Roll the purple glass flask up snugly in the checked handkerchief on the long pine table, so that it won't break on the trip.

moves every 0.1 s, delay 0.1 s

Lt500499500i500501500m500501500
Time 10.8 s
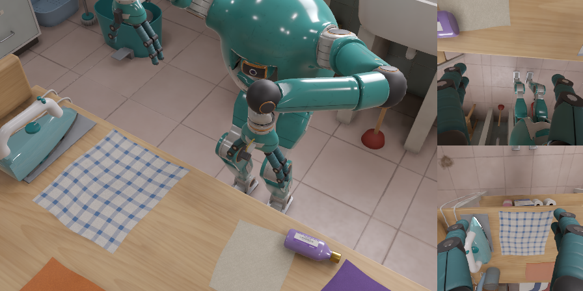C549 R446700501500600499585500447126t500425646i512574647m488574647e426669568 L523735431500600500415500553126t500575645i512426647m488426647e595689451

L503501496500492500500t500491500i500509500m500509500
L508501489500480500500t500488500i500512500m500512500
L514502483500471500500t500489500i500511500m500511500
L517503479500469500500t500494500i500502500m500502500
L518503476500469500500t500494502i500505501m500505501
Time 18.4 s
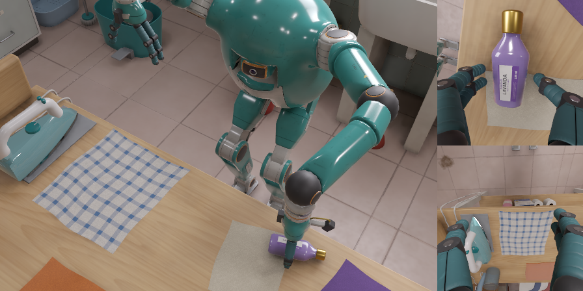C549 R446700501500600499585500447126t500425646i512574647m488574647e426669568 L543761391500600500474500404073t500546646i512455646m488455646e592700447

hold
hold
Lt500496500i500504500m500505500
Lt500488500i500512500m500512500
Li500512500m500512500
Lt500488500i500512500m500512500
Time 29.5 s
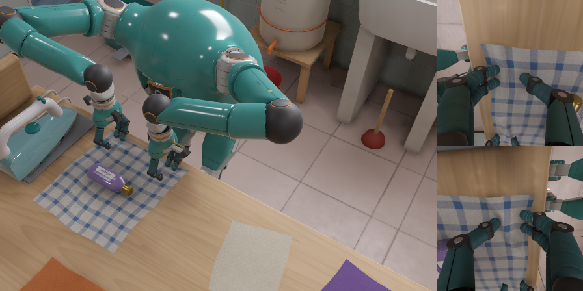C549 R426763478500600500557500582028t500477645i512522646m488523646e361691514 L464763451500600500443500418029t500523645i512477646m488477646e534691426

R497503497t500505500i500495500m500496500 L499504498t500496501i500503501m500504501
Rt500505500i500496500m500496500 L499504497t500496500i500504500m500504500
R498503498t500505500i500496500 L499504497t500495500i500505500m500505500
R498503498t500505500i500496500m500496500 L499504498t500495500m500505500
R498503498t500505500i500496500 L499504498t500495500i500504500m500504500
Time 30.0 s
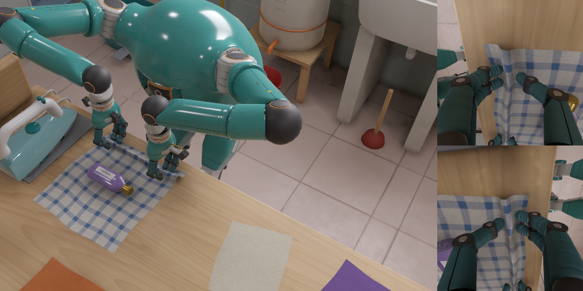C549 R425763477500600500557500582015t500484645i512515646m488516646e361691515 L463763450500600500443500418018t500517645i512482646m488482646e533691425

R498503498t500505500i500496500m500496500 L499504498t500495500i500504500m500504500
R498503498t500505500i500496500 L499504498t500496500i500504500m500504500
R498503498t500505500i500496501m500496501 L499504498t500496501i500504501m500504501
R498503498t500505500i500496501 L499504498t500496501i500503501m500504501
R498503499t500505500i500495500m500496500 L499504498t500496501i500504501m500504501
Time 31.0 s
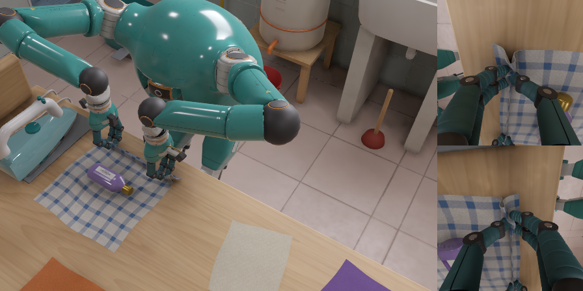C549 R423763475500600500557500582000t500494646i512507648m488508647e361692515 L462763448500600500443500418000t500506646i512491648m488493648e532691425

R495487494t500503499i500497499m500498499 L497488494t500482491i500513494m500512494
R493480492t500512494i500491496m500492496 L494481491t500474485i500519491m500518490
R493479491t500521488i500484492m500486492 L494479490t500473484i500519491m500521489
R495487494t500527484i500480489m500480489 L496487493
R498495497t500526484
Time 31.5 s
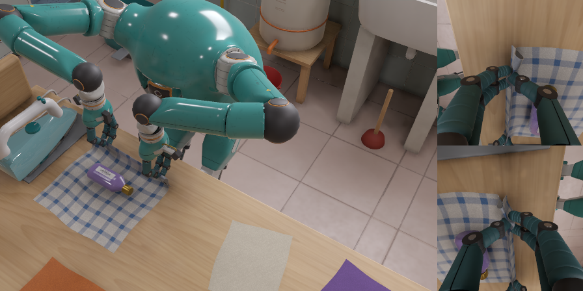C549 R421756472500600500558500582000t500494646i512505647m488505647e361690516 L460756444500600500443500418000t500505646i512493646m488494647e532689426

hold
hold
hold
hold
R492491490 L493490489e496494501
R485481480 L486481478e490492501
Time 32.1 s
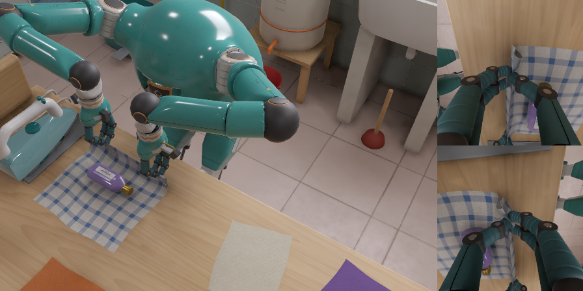C549 R420755471500600500557500582000t500495645i512505646m488505647e361689516 L459755444500600500443500418000t500505646i512493646m488494647e532689426

R481483474 L482483473e486495499
R480492472 L481492472e484500497
R480501472 L481501471e483502496
R482508475500500500500 L484508474499500500500
R486513482 L488513480
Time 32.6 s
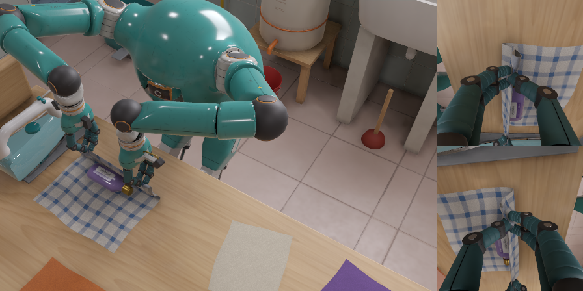C549 R411749457500600500557500582000t500495645i512505646m488505647e362690514 L450749430500600501443501418000t500505646i512493646m488494647e525687425

R490517488 L492516486
R493517492 L495516491
R495513495 L497513495
R497508498 L499508497
hold
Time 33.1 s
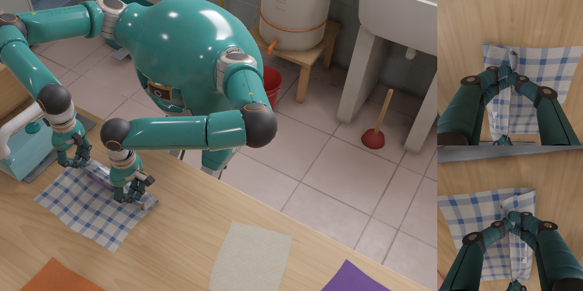C549 R406756451500600500557500582000t500495645i512505646m488505647e363694512 L445756424500600500443500418000t500505646i512493646m488494647e520691423

hold
hold
R499507500t500521487i500484491m500484491 L501507499t500478486i500516492m500517491
R497512498t500503495i500500497m500500497 L499512497t500496494i500501497m500502496
R493510492t500483500i500517500m500517500e502504496 L495510491t500517499i500484500m500484499
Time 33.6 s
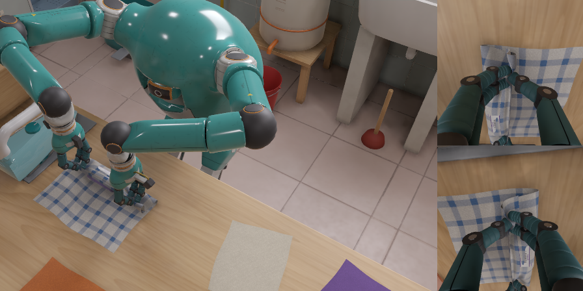C549 R406758450500600500557500582000t500495645i512505646m488505646e362695511 L445758423500600500443500418000t500505646i512493646m488494647e520691423

R489505486t500475501i500523501m500523501e504502495 L491504484t500524500i500478501m500478500
R488500483t500475502i500524502m500525502 L489500482t500526502i500478502m500477502
R489495483t500487500i500513500m500513500 L488495483t500514501i500488501m500487501
R493485489t500496500i500505500m500504500 L491485489t500504500m500495500
R497474498 L495476498498500501500i500499500
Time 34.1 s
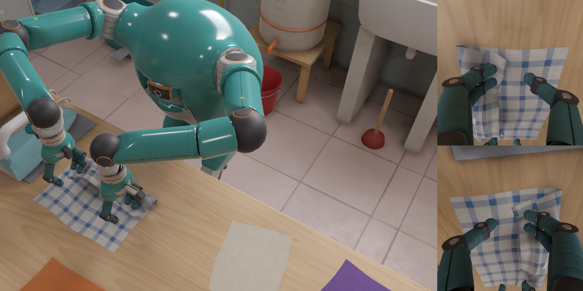C549 R401758443500600500558500582042t500470645i512529646m488530647e364697509 L440758416500600501443501418042t500531645i512471647m488471647e515693422

R500467510 L495472513491500506500m500501500
R502465522i500499500 L493474526484500511500
R504470532 L490483536481500513500e511481509
R504477538 L489494542481500513500
R504484542 L488503544481501513500
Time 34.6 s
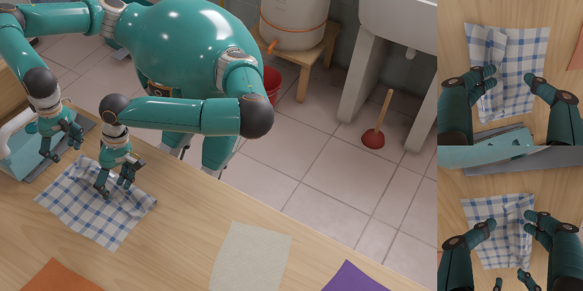C549 R401742453500600499557501582042t500470646i512529647m488529647e362689515 L436747426484596477445472421042t500530645i512471647m488472647e518686425

R505487544 L488507544481501513500
R506489545e488487529 L488509543481500513500
R506490542 L489509540483499513500
R503494526 L493506525490500508500
L498502508497500503500
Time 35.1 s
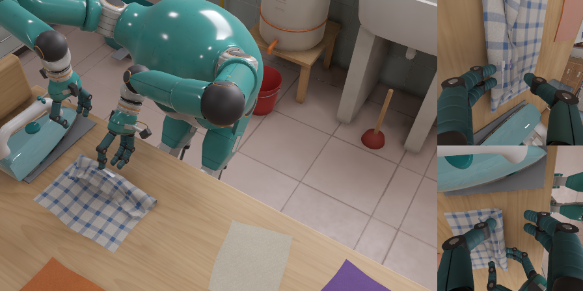C549 R404736474500600499558501582042t500470646i512529647m488529647e355682531 L430750447464578449455437436041t500530645i512471647m488472647e503680428

hold
L500500499
hold
hold
L500510500e495502500
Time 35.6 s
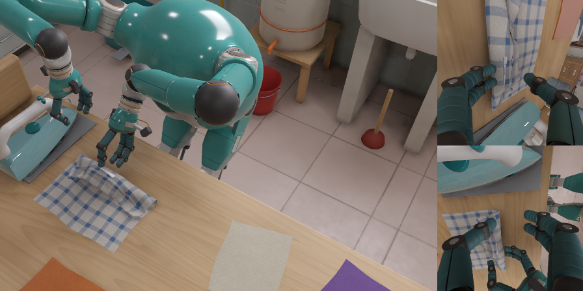C549 R404735476500600500558500582042t500470646i512529647m488529647e354682532 L429750449462576446457435438041t500530645i512471647m488472647e499680429

L500520499e490508498
L499521498e491511496
L498517495501500499500
L495512492505500496500
L493508490509500494500
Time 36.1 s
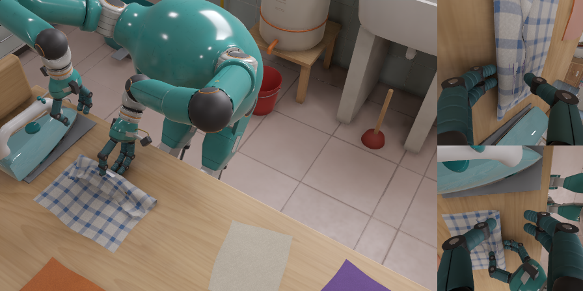C549 R404735476500600500558500582042t500470646i512529647m488529647e354682532 L428759447464577448456436437041t500530645i512471647m488472647e496683428

L492505488511500493500
L492504487512500492500
L492502487515500489500m500499500
L492500486519500486500
L491499485524500484500t500498500
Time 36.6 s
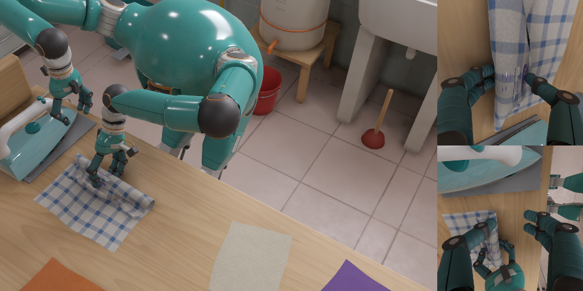C549 R404735476500600500558500582042t500470646i512529647m488529647e354682532 L425760442476590464448457426044t500531645i512471647m488471647e500686426

L491498486527500482500t500497499i500503499m500503499
L490496486527500482500t500493499i500506499m500507499
L490496487524500484500t500490497i500508498m500509498
L491496488516500489500t500491498
L492495489507500495500t500498500i500502500m500502500
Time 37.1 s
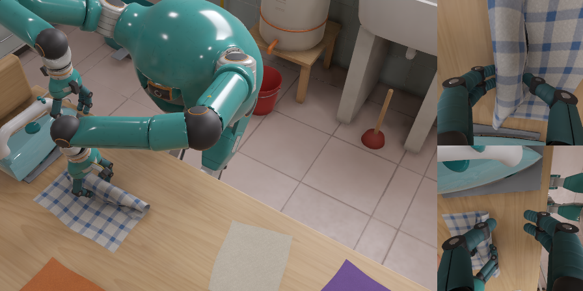C549 R404735476500600500558500582042t500470646i512529647m488529647e354682532 L420759436507599510443513419037t500528645i512473646m488474646e491694425

L492494489500500500500t500502501i500499501m500499501e492497504
L492494488495500503500
L492493488492500505500i500500501
L492493489491500506500i500501500m500501500
L493494489491500507500m500501500
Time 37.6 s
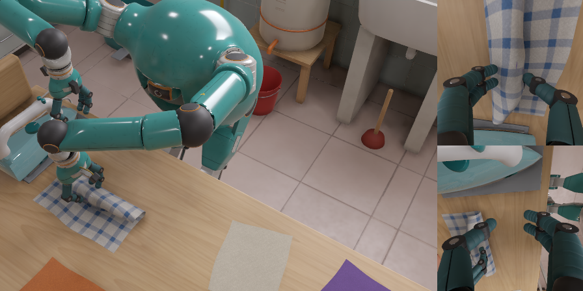C549 R404735476500600500558500582042t500470646i512529647m488529647e354682532 L415756429507599509443511419038t500528645i512473647m488474647e486694426

L493494489491500507500t500501500i500498500m500498500
L495491492487500509500m500497500
L498490497482500512500
L504490505477500515500t500501500
L509492513473500518500
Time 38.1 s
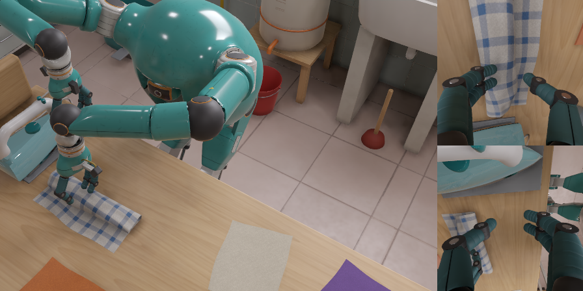C549 R404735476500600500558500582042t500470646i512529647m488529647e354682532 L412751425489598483444480420040t500529645i512472647m488472647e492688426

L513496519473500519500
L515501524475500518500
L512503519482500513500e502493503
L505501509
L500500502499500501500
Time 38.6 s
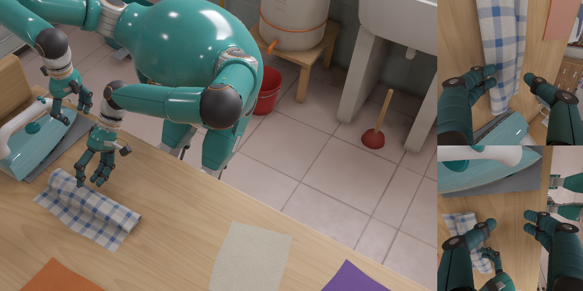C549 R404735476500600500558500582042t500470646i512529647m488529647e354682532 L418750433462576446457435438041t500530645i512472647m488471647e501681428

hold
L500501500
L500507500
L500516499
L499521498
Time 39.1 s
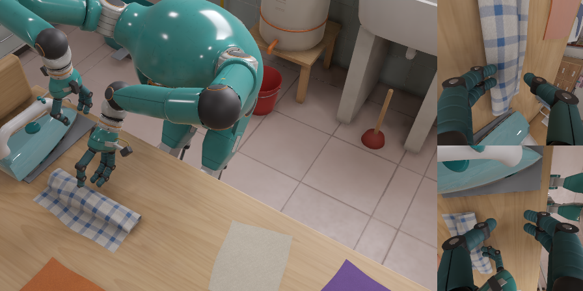C549 R404735476500600500558500582042t500470646i512529647m488529647e354682532 L418752433462576446457435438041t500530645i512472647m488471647e500682428

L497519496
L496514493503500498500
L494510490508500494500e499502499
L493506488511500492500
L492504488511500492500
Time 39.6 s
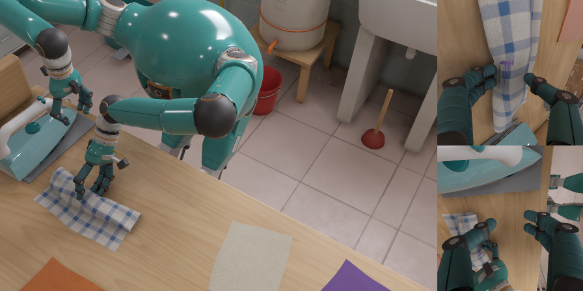C549 R404735476500600500558500582042t500470646i512529647m488529647e354682532 L416760430467581452453442433042t500531645i512472647m488471647e498686426

L492503488513500491500
L492501487518500488500t500498500
L492499486522500485500t500497500
L491498486524500483500
L491498488524500484500t500498500
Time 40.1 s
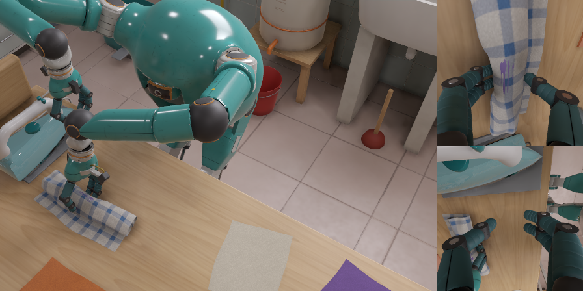C549 R404735476500600500558500582042t500470646i512529647m488529647e354682532 L412760424488597481444478420042t500530645i512471647m488471647e494689426

L492497489522500485500
L493497489519500487500
L492496490514500491500t500501500
L492495488507500495500
L492494487500500499500
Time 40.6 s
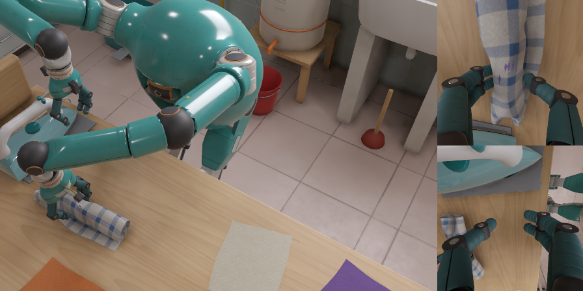C549 R404735476500600500558500582042t500470646i512529647m488529647e354682532 L408759419511598516443519420041t500529645i512471647m488471647e475699429

L492494488496500502500
L492493489493500505500
L493493488491499506500
L493493488491499506500
L492494489491500506500
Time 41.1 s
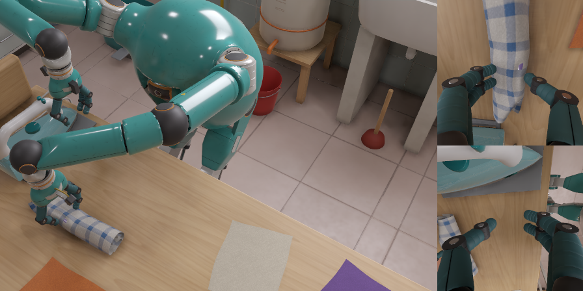C549 R404735476500600500558500582042t500470646i512529647m488529647e354682532 L404755413505600507443508418042t500530646i512471647m488471647e472698432

L494492492488500508500
L497490496484500511500
L501483502487500510500
L505476506492500506500e519477501
L508469511e514478504
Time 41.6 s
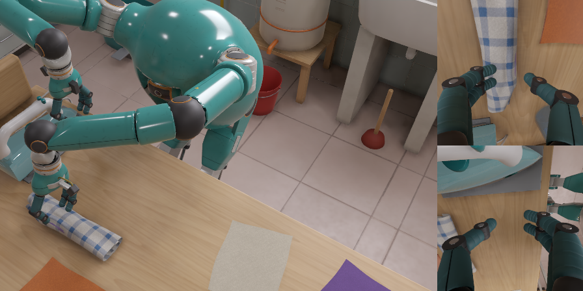C549 R404735476500600500558500582042t500470646i512529647m488529647e354682532 L402748410489598485444481419042t500530646i512471647m488471647e482691429

L511463517e513479505
L514462522502500499500
L518465525503500498500
L516474522
L512483518502500499500
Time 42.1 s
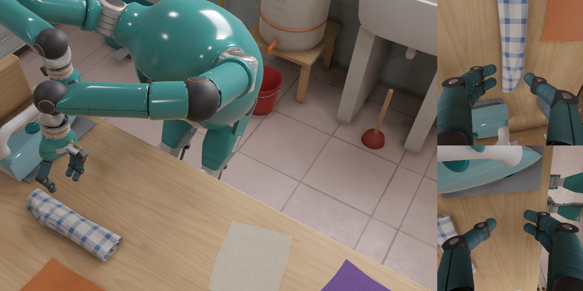C549 R404735476500600500558500582042t500470646i512529647m488529647e354682532 L409730421489598485444481419042t500530646i512471647m488471647e490680432

L506492510
hold
L500500500
L500500500
hold
